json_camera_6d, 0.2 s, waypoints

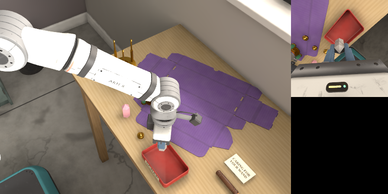R 51 132 917, 1 62 79, -14 78 -61, 25. Camera 926, -1 -62 -78
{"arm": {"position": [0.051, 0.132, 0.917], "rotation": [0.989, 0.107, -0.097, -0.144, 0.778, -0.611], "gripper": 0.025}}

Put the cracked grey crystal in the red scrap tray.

{"arm": {"position": [0.061, 0.176, 0.929], "rotation": [0.979, 0.150, -0.140, -0.204, 0.767, -0.608], "gripper": 0.019}}
